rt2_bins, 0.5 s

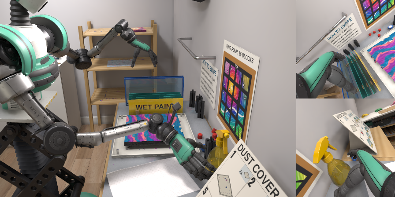R 674 -265 99, 87 -2 -50, -2 -100 0, 96, tips 15 -21 118, 21 115 119, 4 115 120, -13 116 117, -28 113 96. L 476 305 280, 0 0 -100, -100 0 0, 96, tips 15 12 123, 21 -106 124, 4 -106 125, -13 -107 122, -28 -104 102. Base. Camera 443 -943 613, 4 92 -39, 100 -5 -2

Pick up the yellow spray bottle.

0 158 128 110 128 128 128 0 128 128 128 128 128 128 128 128 128 128 128 128 128 128 128 128 128 128 128 128 128 0 128 128 128 128 128 128 128 128 128 128 128 128 128 128 128 128 128 128
